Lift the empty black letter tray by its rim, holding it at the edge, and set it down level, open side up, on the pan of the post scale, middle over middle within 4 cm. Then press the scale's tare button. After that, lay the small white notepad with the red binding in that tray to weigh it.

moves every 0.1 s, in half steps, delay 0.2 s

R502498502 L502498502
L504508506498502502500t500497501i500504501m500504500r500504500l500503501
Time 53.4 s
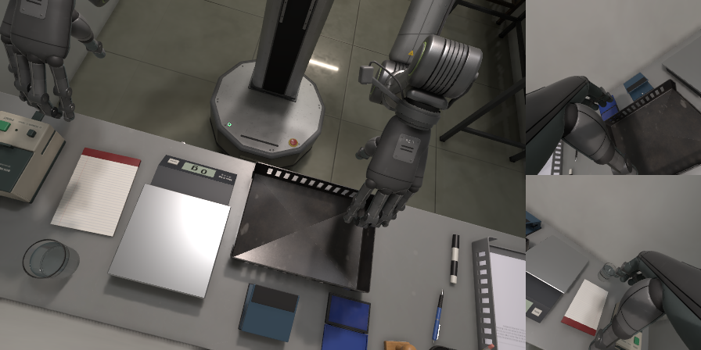C567 R439620335500600500476500403114t518487647i525624648m505625649r485625645l467623622e426629414 L566633298500600500524500597114t518513647i525376648m505376649r485375645l467377622e604643369

L508522514494502504500t500493501i500507501m500507500r500507500l500505503
L513542524490504508500t500490501i500509500m500510500r500510500l500507504
L517558531486506512500t500490500i500509500m500510500r500510500
L521574537484510515500t500490500i500509500m500511500r500510500l501506503
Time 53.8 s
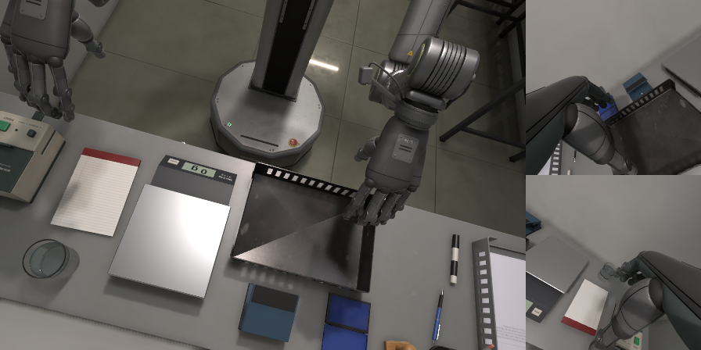C567 R439620335500600500476500403114t518487647i525624648m505625649r485625645l467623622e426629414 L567636299499600498525502597107t518507648i525382650m505381649r485380645l466381624e605645371

L523588543481512519500t500490500i500510500m500511500r500510500l500506502
L526598549479512521500t500489500i500511500m500511500r500511500l500507503
L528604553477512521500t500490500i500511500m500510500r500511500l500508502
L528604553477512521500t500490500i500510500m500510500r500511500l500510501
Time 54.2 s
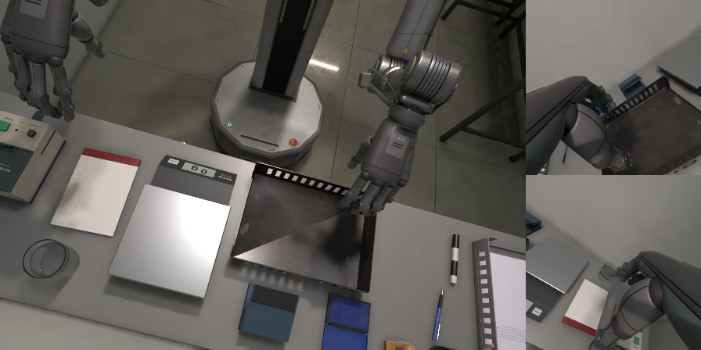C567 R439620335500600500476500403114t518487647i525624648m505625649r485625645l467623622e426629414 L570649305489599489530514594080t518494648i525395649m505395649r485394645l467390628e612657386

L528602551477512521500t500491500i500510500m500510500r500510500l500510500
L526596545479510521500t500492500i500505500m500505500r500505500l500510500
L523588541481510519500t500498500i500504500m500504500r500504500l500504500
L519572533483508517500t500497500l500504500
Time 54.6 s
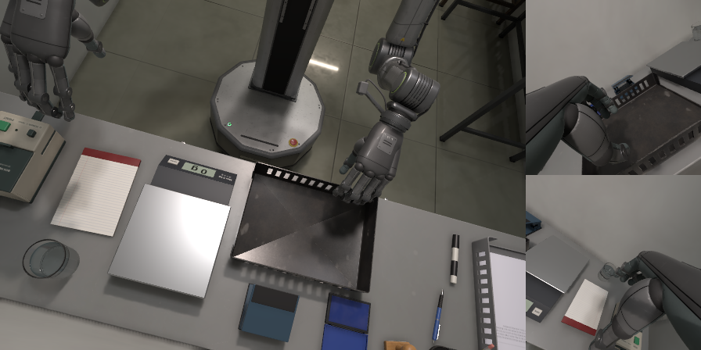C567 R439620336500600500476500403114t518487647i525624648m505625649r485625645l467623622e426629414 L573668313476594476534531589055t518481648i525409649m505408649r485408645l467403630e622668413

L517560527486506512500i500503500
L513540520490504508500t500489498i500506499m500503499
Lt500499500i500501500m500501500
Li500498500
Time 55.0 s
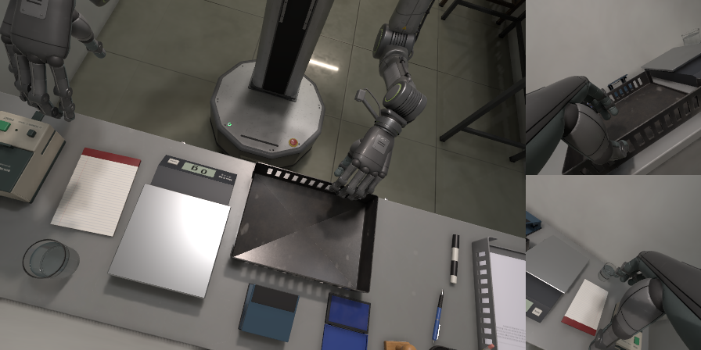C567 R439620335500600500476500403114t518487647i525624648m505625649r485625645l467623622e426629414 L576680318467589469535542584048t518477648i525412649m505411649r485410645l467408630e629671431

hold
Lt500502500m500499500
hold
hold
hold
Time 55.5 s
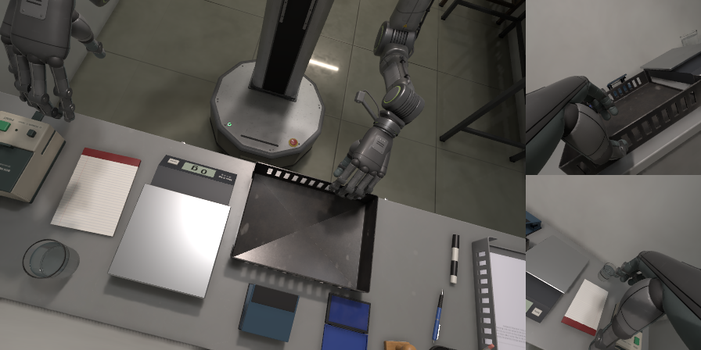C567 R439620335500600500476500403114t518487647i525624648m505625649r485625645l467623622e426629414 L576682319466588468535544583048t518477648i525412649m505411649r485411645l467408630e630671434

hold
L500496504
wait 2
L502500502
hold
L502504500t500497500i500502500m500502500r500502500l500502500
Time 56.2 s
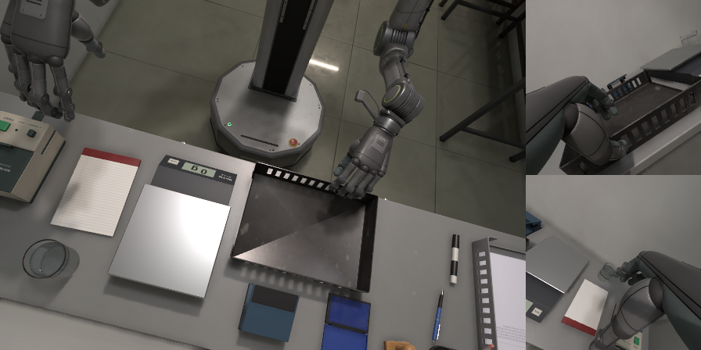C567 R439620335500600500476500403114t518487647i525624648m505625649r485625645l467623622e426629414 L576681319466588468535544583048t518477648i525412649m505411649r485411645l467408630e630671435

L498516498t500495500i500505500m500505500r500505500l500505500
L494532498t500495500i500505500r500505500l500505500
L494546498t500495500i500505500m500505500r500505500l500505500
L498550500t500496500i500505500m500505500r500505500l500505500
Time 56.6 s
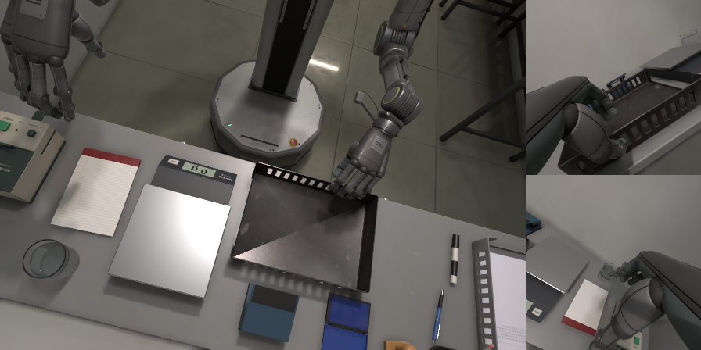C567 R439620335500600500476500403114t518487647i525624648m505625649r485625645l467623622e426629414 L576683319466588468535544583041t518474648i525415649m505414649r485414645l467412630e630671435

L500544502t500496500i500505500m500505500r500505500l500505500
L500534502t500496500i500505500m500505500r500505500l500505500
L500520502t500495500i500505500m500505500r500505500l500505500
Lt500495500i500505500m500505500r500505500l500505500
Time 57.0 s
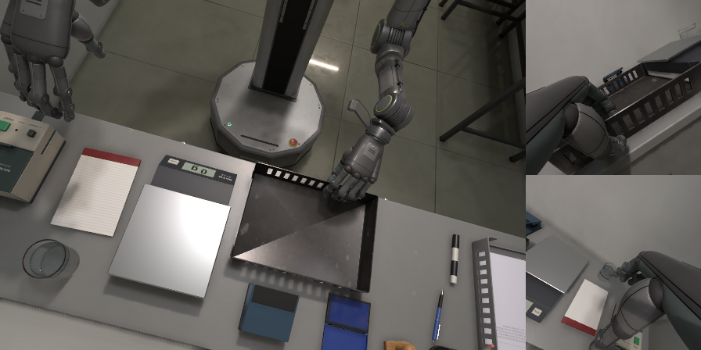C567 R439620335500600500476500403114t518487647i525624648m505625649r485625645l467623622e426629414 L575692319466588468535544583030t518469648i525421649m505421649r485420645l467418630e628671437

Lt500495500i500505500m500505500r500505500l501506500
Lt500495500i500505500m500505500r500505500l501506500
L502498502t500495500i500505500m500505500r500505500l500505500
Lt499495500i500506500m500505500r500505500l500505500
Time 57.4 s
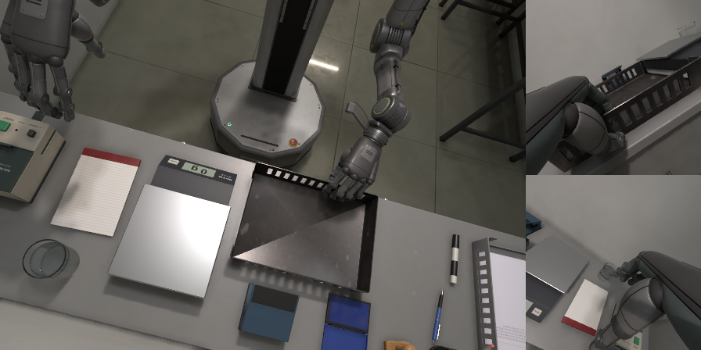C567 R439620335500600500476500403114t518487647i525624648m505625649r485625645l467623622e426629414 L575694319466588468535544583017t518463648i525428649m505427649r485427645l467425630e628671437

Lt499495500i500506500m500505500r500505500l500505500
Lt500495500i500501500m500505500r500505500l500505500
Lt500495500i500499499m500505500r500505500l500505500
Lt500499499i500503499m500500499r500505500l500504500
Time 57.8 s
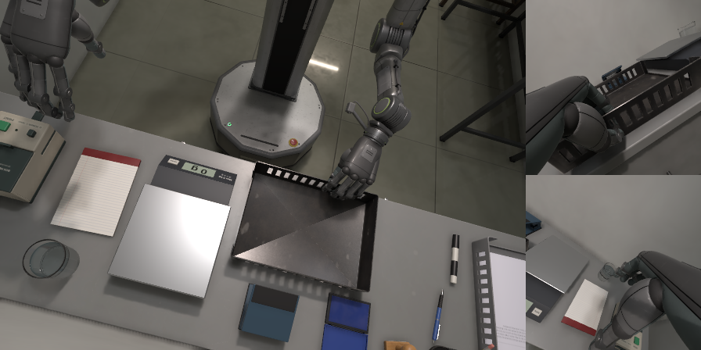C567 R439620335500600500476500403114t518487647i525624648m505625649r485625645l467623622e426629414 L575694319466588468535544583005t518457648i525434650m505434649r485433645l467432630e628671437

Lt501488496i500509498m500501499r500505500l500504500
Lt502478491i499515495m500504497l500502500
Lt503472488i499517493m500506497
hold
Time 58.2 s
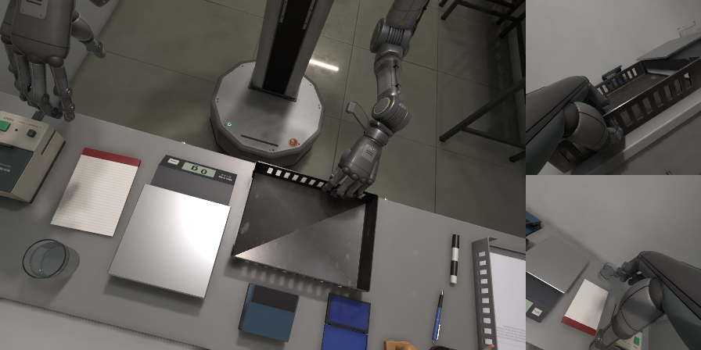C567 R439620335500600500476500403114t518487647i525624648m505625649r485625645l467623622e426629414 L575694319466588468535544583000t518454648i525434650m505436648r485440645l467438630e628671437

Li498518493m500505498l500501500
hold
hold
L502496502
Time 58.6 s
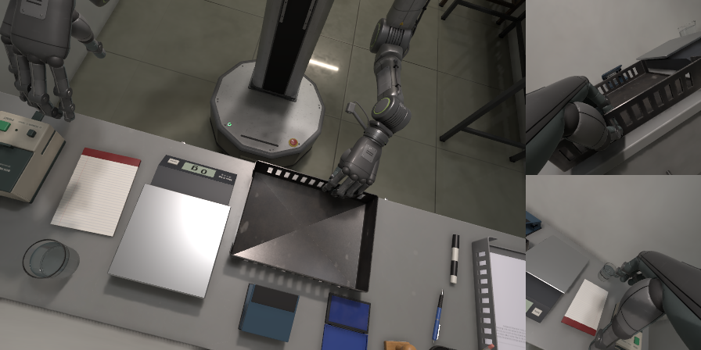C567 R439620335500600500476500403114t518487647i525624648m505625649r485625645l467623622e426629414 L575694319466588468535543583000t518452647i525435650m504438648r485440645l467438630e628671437

L502482502
L502464502
L500440500
L500424500
L500408502r501504498
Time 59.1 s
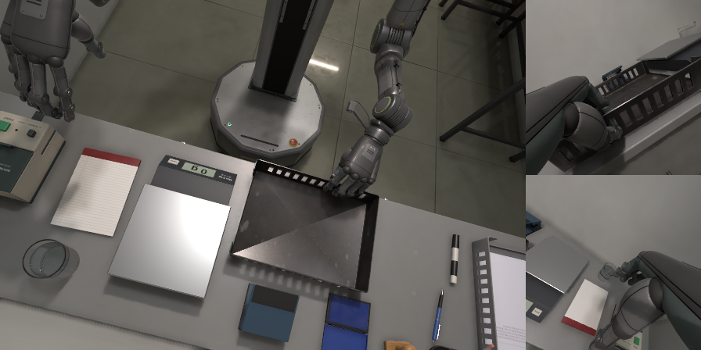C567 R439620335500600500476500403114t518487647i525624648m505625649r485625645l467623622e426629414 L576692319466589469535543583000t518452647i524435650m504438648r485440645l467439630e628671437

L502404502
L502410502
L502426502
L502454502
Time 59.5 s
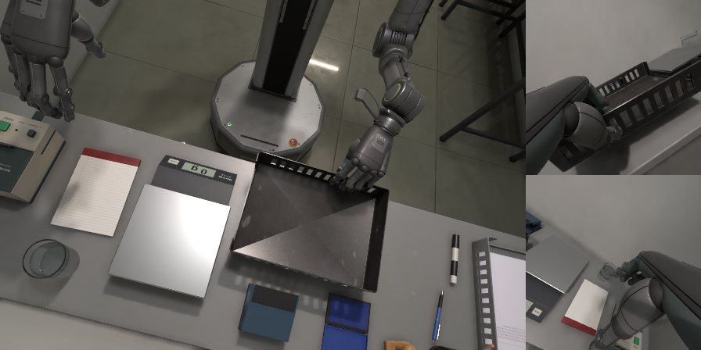C567 R439620335500600500476500403114t518487647i525624648m505625649r485625645l467623622e426629414 L575678319466589469535543583000t518452647i524435649m504438648r486441645l467439630e629671432

L500476502
hold
hold
L502496502496500502500
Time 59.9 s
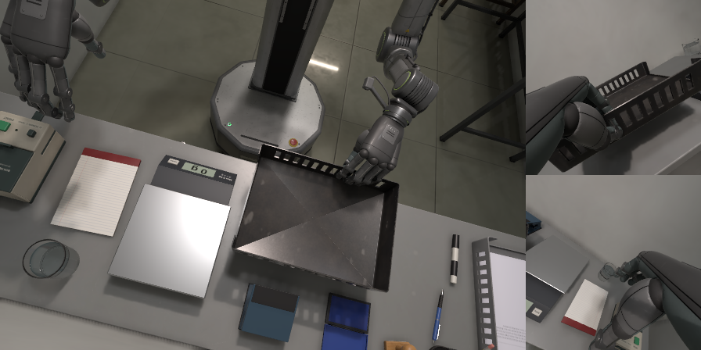C567 R439620335500600500476500403114t518487647i525624648m505625649r485625645l467623622e426629414 L576668319466589469535543583000t518452647i524435649m504438648r486441644l467439630e631670428

hold
hold
L484498497496504504500
L466496491496506504500
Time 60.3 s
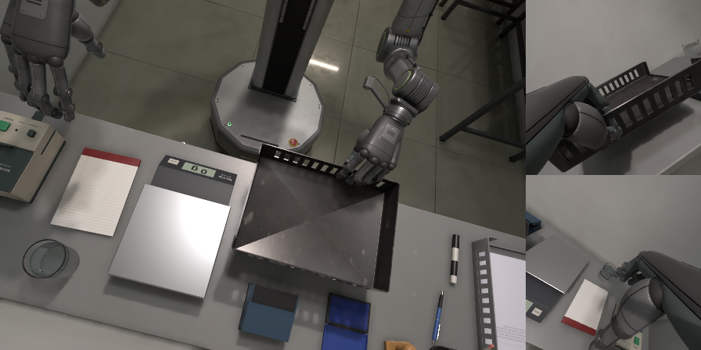C567 R439620335500600500476500403114t518487647i525624648m505625649r485625645l467623622e426629414 L576668319466589468535543583000t518452647i524435649m504438648r486441644l467439630e631670428

L445496484496510502500
L431496478496512502500
L417496473496514502500
L407496471496516502500
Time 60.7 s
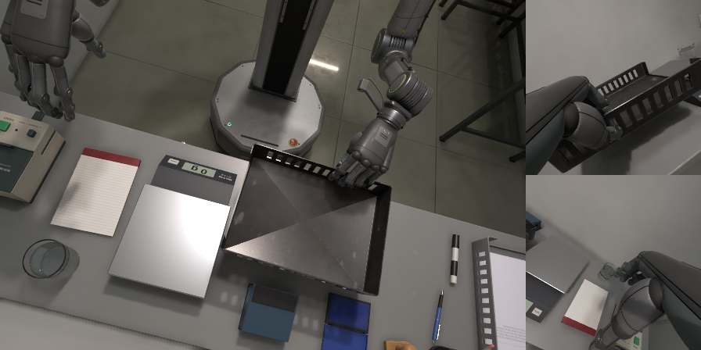C567 R439620335500600500476500403114t518487647i525624648m505625649r485625645l467623622e426629414 L569668317464588469538544581000t518452647i524435649m504438648r486442644l467439630e627670426

L395494468496518502500
L387494464494518504500t503475489i500518492r500502499
L381494462494520504500
L381496460494520504500
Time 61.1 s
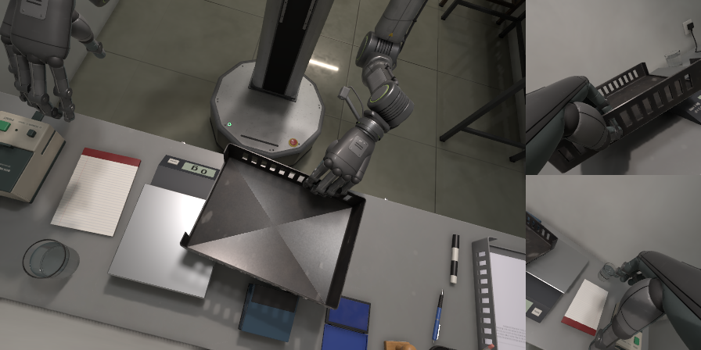C567 R439620335500600500476500403114t518487647i525624648m505625649r485625645l467623622e426629414 L552668311461588473546544577000t518452647i524435649m504438648r486442644l467439630e613669419

L381494460496520504500
L381494460496520504500
L385494464496520504500
L393496466496518504500
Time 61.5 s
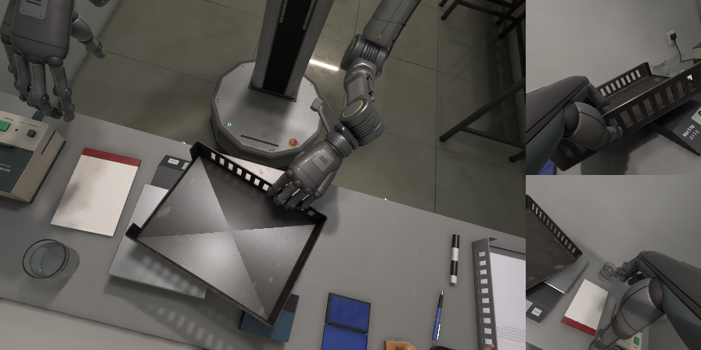C567 R439620335500600500476500403114t518487647i525624648m505625649r485625645l467623622e426629414 L530668304457587477555546570000t518453647i525435649m504438648r485441644l467439630e599664409

L407504471496516504500
L425516475496512504500
L453532484496508504500
L478540493
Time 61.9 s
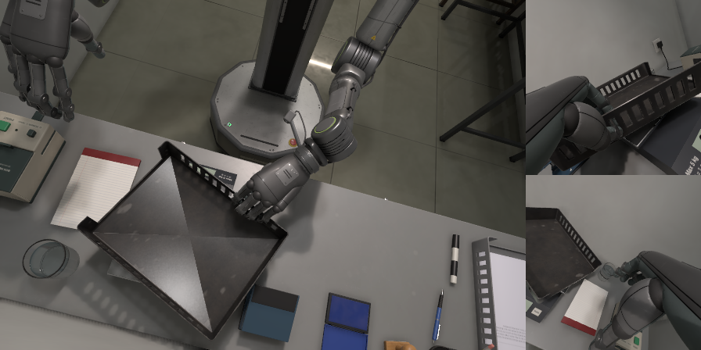C567 R439620335500600500476500403114t518487647i525624648m505625649r485625645l467623622e426629414 L511669298454587481562546563000t518453647i525435649m504438648r485441645l467439630e589658398

L494540500
L502532502
hold
L504506502
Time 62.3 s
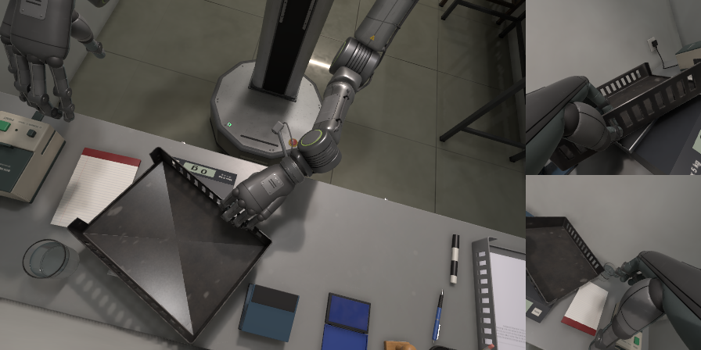C567 R439620335500600500476500403114t518487647i525624648m505625649r485625645l467623622e426629414 L506676296453586482563547561000t518453647i525435649m504438648r485441645l467439630e586655395

hold
hold
hold
hold
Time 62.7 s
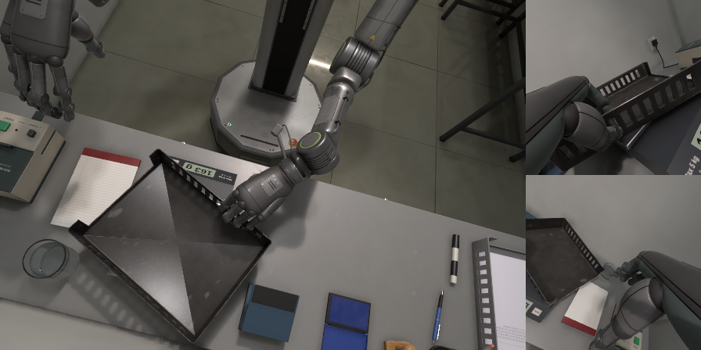C567 R439620335500600500476500403114t518487647i525624648m505625649r485625645l467623622e426629414 L506678296453586481563548561000t518452647i525435649m504438648r485441645l467439630e586656395

Rt521510502i501508497m500504500r500501500
Rt557546496i503524488m500520497r499510497l499502499
Rt569581475i505537476m500536489r497526489l495507495 Lt501476490m501505497
Rt541601452i505535473m500545477r496531484l490516488
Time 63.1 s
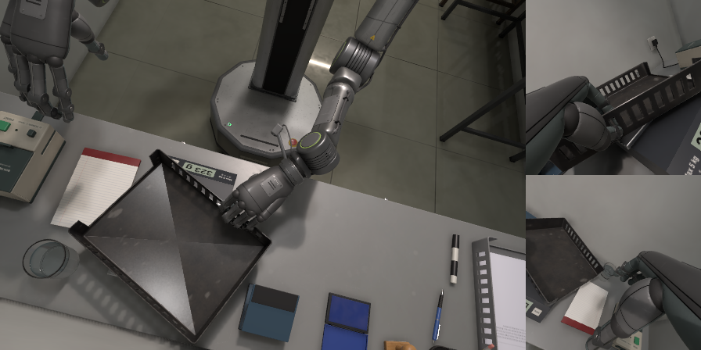C567 R439620335500600500476500403114t532494649i526629646m505628649r485626645l467623622e426629414 L506678296453586482563547562000t518452647i525435649m504438648r485441645l467439630e586656395

Rt491591447i504521481m501530482r496528482l489518484
Rt473555467m501514489r497521483l491516484
Rt484519489i501505495m500508492r499508493l496506493
Rt499498502i496495504m500496503r500499500
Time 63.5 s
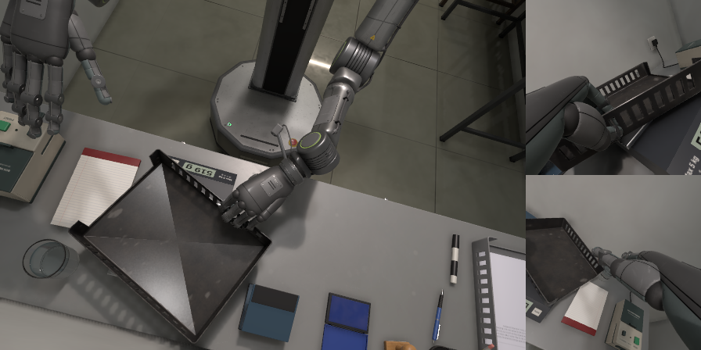C567 R439620335500600500476500403042t582610596i531664623m505676628r480663625l456639610e426629414 L506678296453586482563547562000t518452647i525435649m505438648r485441644l467439630e586656395

Rt497484512i489459526m499447524r500474516l500493505
Rt485469514i490419530m500391507r504415516l506453517
Rt471455507i494415516m502390459r508389474l515415495
Rt461450492i500438500m503437445r507418444l517421459
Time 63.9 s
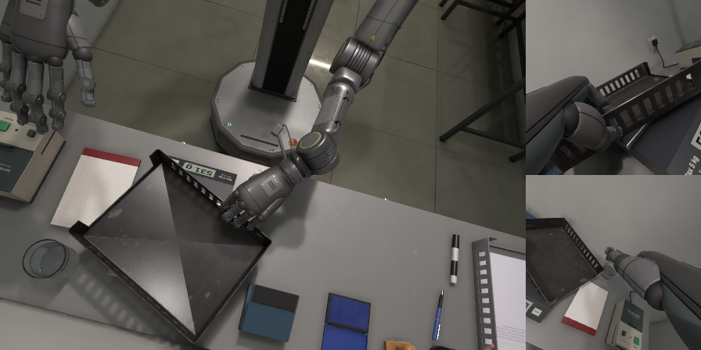C567 R439620335500600500476500403012t569609601i523637643m504641646r480649633l455635614e426629414 L506678296453586482563547562000t518452647i525435649m505438648r485441644l467439630e586656395

Rr504470447l504460450
Rt485482494i500490497m501497491l505493472
Rt494495498i500494498m500499493r500500492l504500489
Rt497498499l502500495 L502498502500500500500t501482493i499514495m500504498r500502499
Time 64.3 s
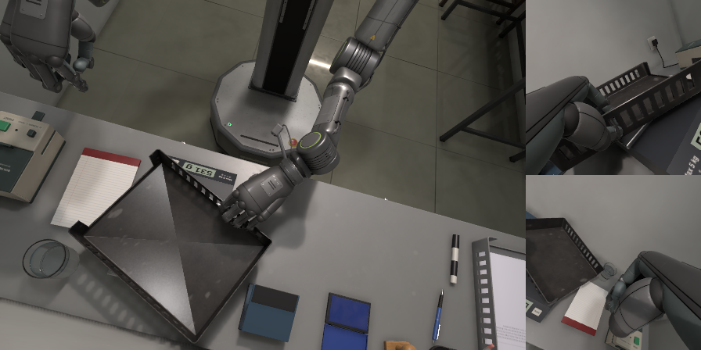C567 R439620335500600500476500403000t529556597i521561650m507552594r488547583l471546578e426629414 L506678296453586482563547562000t518452647i525435649m505438648r485441644l467439630e586656395

Ri500497499 Lt500494498i500505498m500501499r500501500
Ri500499500 Lt500501500i500499500m500499500r500499500
Ll500499500
Lt500501500m500499500r500499500l500498500
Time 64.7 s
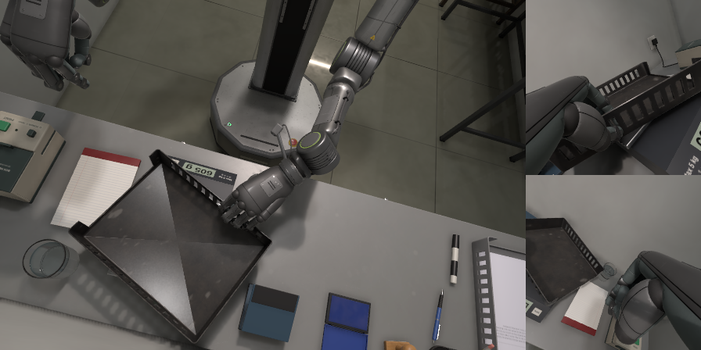C567 R439620335500600500476500403000t525553596i521556648m507552589r488547579l473546571e426629414 L506678296453587482563547562000t518453647i525434649m505438648r485441645l467439630e586656395

Li500500499r500499500l500498500
Lt500503500i500498500m500497500r500497500l500496500
Lt500507500i500493500m500493501r500492500l500494500
Lt499511500i500490500m500489501r500486500l500486500
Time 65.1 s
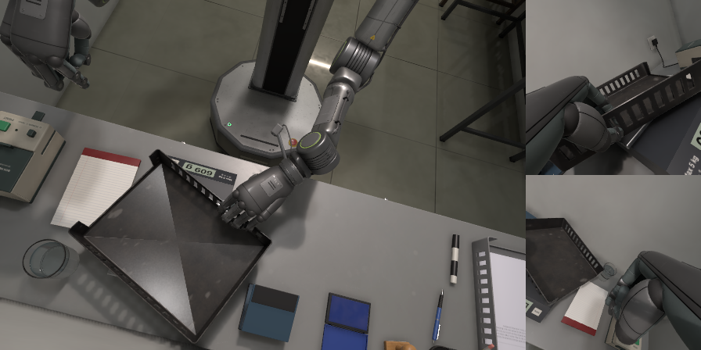C567 R439620335500600500476500403000t525553596i520557648m507552588r488547579l473546571e426629414 L506678296453586482563547562003t518455647i525433649m505436648r485439645l467437630e586656395

Lt500512501i500490500m500487501r500483500
Lt500507500l499487500
Ll500492500
Lt500501500
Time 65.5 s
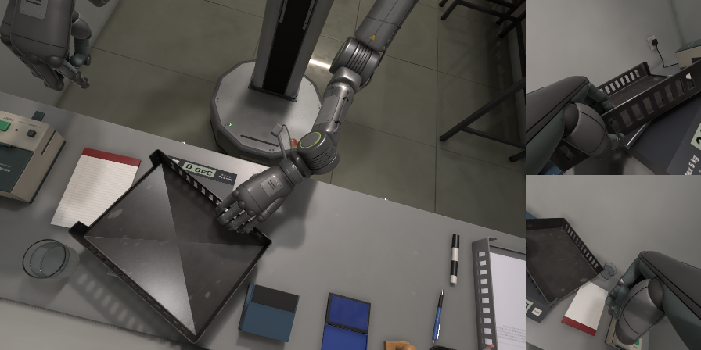C567 R439620335500600500476500403000t525553596i520557648m507552588r488547579l473546571e426629414 L506678296453586482563547562027t518467648i525422649m505423649r485423645l467423630e586656395

Ll501499500
hold
hold
hold
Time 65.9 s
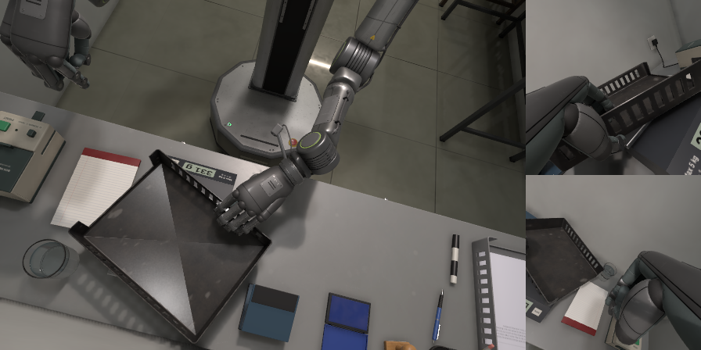C567 R439620335500600500476500403000t525553596i520557648m507552588r488547579l473546571e426629414 L506678296453586482563547562031t518469648i525420649m505420649r485419645l467417630e586656395

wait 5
R504500502
R512512504494500502500
R522530507488498502500 L502496502
R532550511482498505500 L502484502
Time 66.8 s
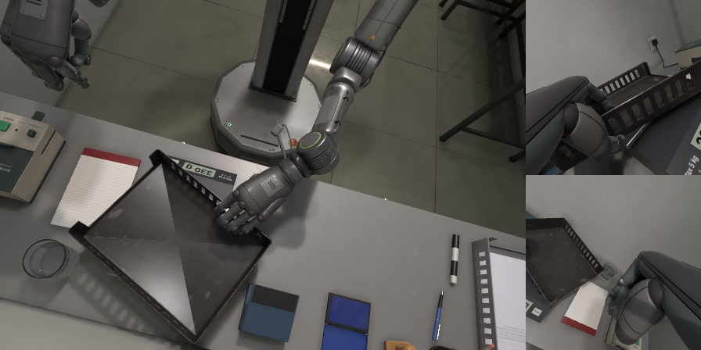C567 R439620335500600500476500403000t525553596i520557648m507552588r488547579l473546571e426629414 L506678296453586482563547562031t518469648i525420649m505420649r485419645l467417630e586656395

R540566513476496505500 L502466502
R551582514470496505500 L502446502
R557594516466496505500 L504432502
R561602518464496507500 L514422506
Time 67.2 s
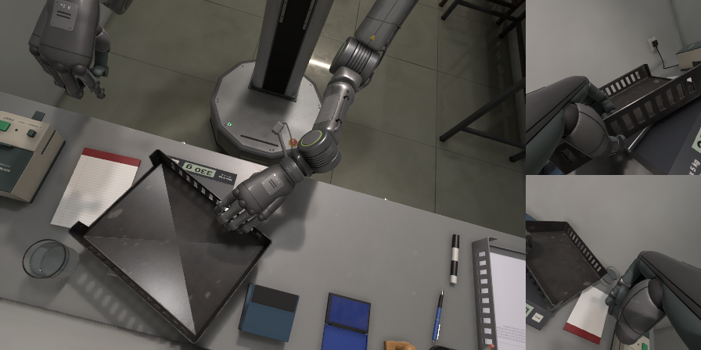C567 R444629336498599489478488403000t525553596i520557648m507552588r488547579l473546571e433639421 L506675296453586482563547562031t518469648i525420649m505420649r485419645l467417630e586656395

R563608520462496507500 L532418511500498498500
R565610520462496509500 L563430520500496496500
R565610520462496509500 L591450529502494496500
R565608520462496507500 L607466534502492494500
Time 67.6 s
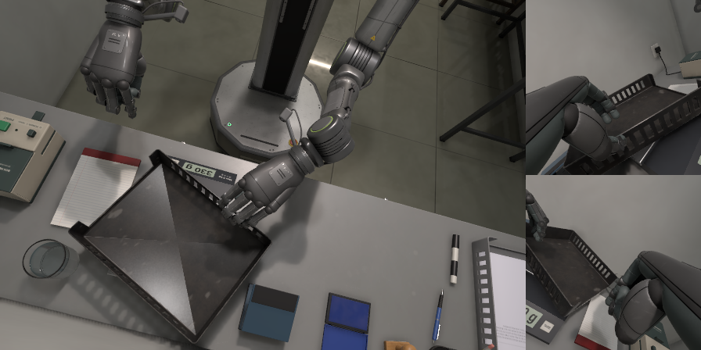C567 R454648338495594468481467407000t525553596i520557648m507552588r488547579l473546571e454660439 L509662297454587481563547562031t518469648i525420649m505420649r485419645l467417630e586655394

R563608518462496507500 L613474534504492494500
R554606512464496507500 L611474534504492494500
R546604506470496505500 L611474534504494494500
R532594497478496503500 L605478532502494494500
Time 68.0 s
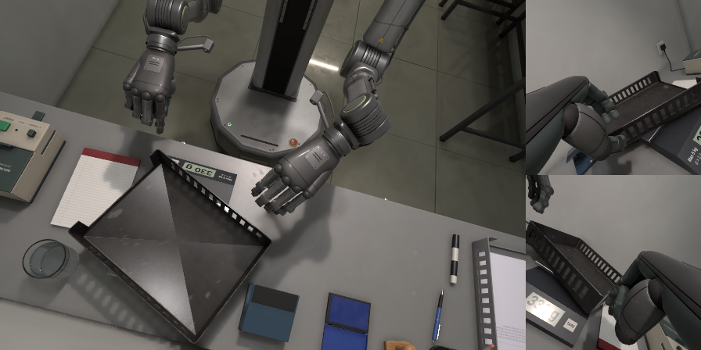C567 R465666340491585448486447416000t525553596i520557648m507552588r488547579l473546571e483671463 L527655303457588480561545565031t518469648i525420649m505420649r485419645l467417630e595659397

R518580489486498502500 L595480531502494494500
R505562484 L579482525502494496500
R499544484496500500500 L565484522502496496500
R498526488 L543490515
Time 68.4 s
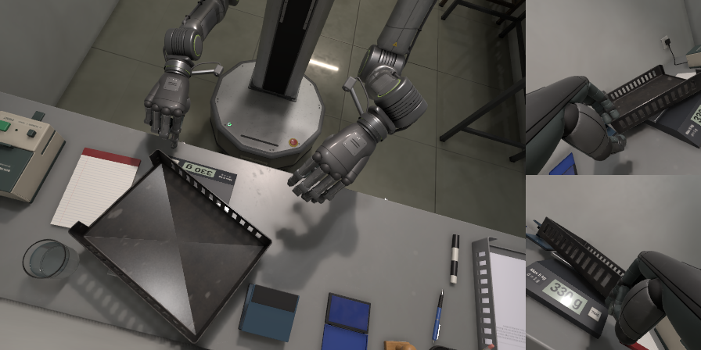C567 R470682338490577437489437423000t525553596i520557648m507552588r488547579l473546571e497671473 L545652308461590479560542568031t518469648i525420649m505420649r485419645l467417630e609662399

hold
hold
L500498502502500500500
L500498502
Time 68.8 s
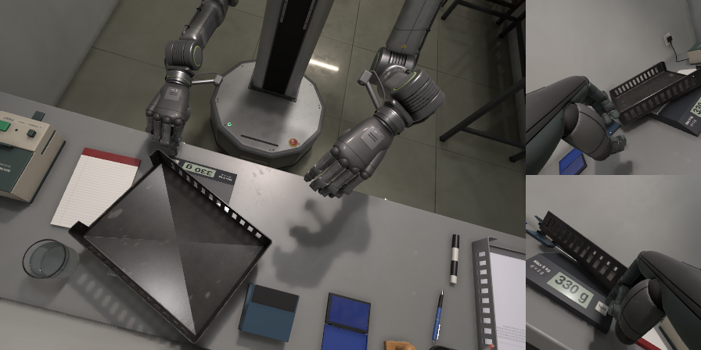C567 R470687336490577436489436424000t525553596i520557648m507552588r488547579l473546571e496672472 L552650310462590479559541569031t518469648i525420649m505420649r485419645l467417630e617663399

hold
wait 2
R500498504
R500496504
hold
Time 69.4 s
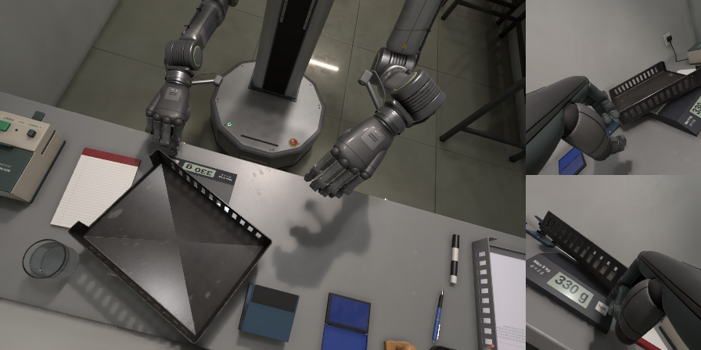C567 R470687336490577437489436424000t525553596i520557648m507552588r488547579l473546571e496672472 L552650310462590480559540570031t518469648i525420649m505420649r485419645l467417630e617663399

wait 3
R500500502
R500504502
R500508500
R500510498
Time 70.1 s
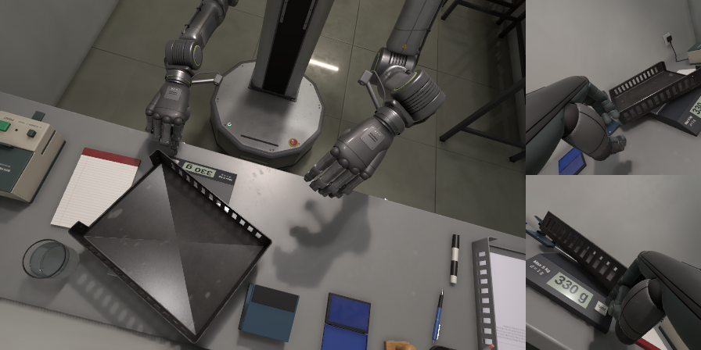C567 R470686336490577437489436424000t525553596i520557648m507552588r488547579l473546571e496672472 L552650310462590480559540570031t518469648i525420649m505420649r485419645l467417630e617663399

R498510496
R498510496
R498510496
R500510496
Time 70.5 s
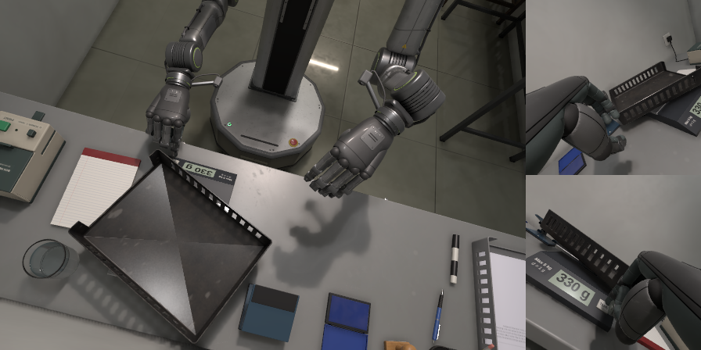C567 R470688336490577437489436424000t525553596i520557648m507552588r488547579l473546571e496672472 L552650310462590480559540570031t518469648i525420649m505420649r485419645l467417630e617663399

R500508496
R500508496
R498508498
R498508498
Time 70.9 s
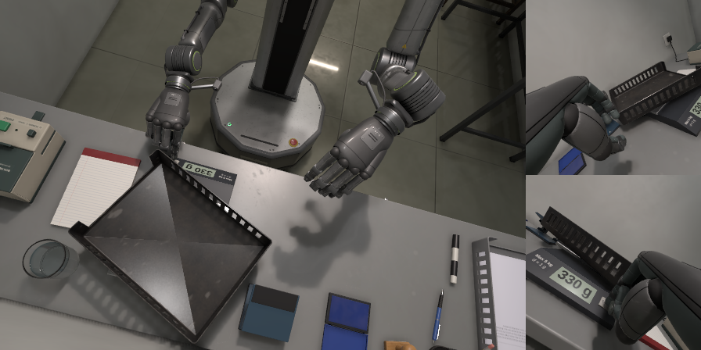C567 R470690335490577436489436424000t525553596i520557648m507552588r488547579l473546571e495672471 L552650310462590480559540570031t518469648i525420649m505420649r485419645l467417630e617663399

R500506498
R500508498
R500510498
R498512496
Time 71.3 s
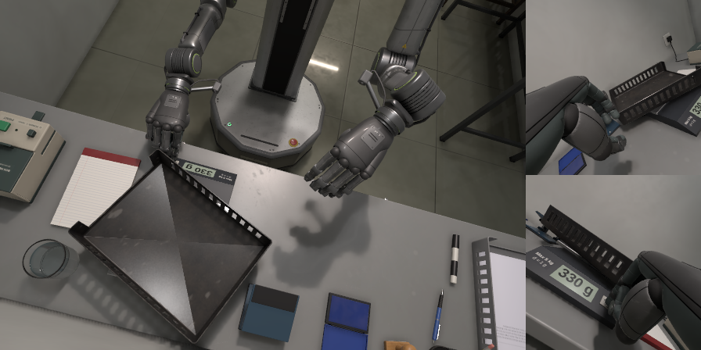C567 R469692334490577436489436424000t525553596i520557648m507552588r488547579l473546571e495672471 L552650310462590480559540570031t518469648i525420649m505420649r485419645l467417630e617663399

R500500502i500501500
hold
hold
Ri499503501
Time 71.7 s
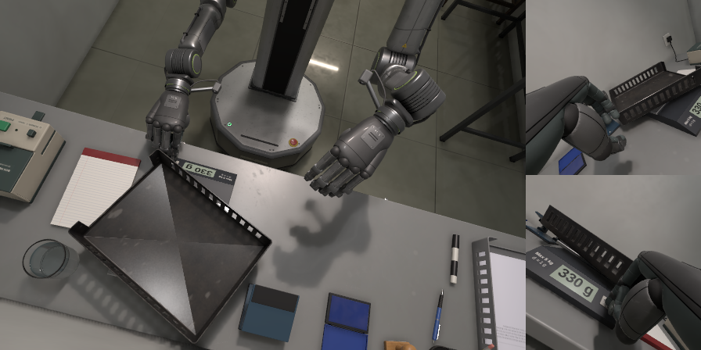C567 R469692334490576436489435425000t525553596i521556648m507552588r488547579l473546571e494672470 L552650310462590480559540570031t518469648i525420649m505420649r485419645l467417630e617663399

hold
R500500502
R498484510502500500500
R495454524504500498500
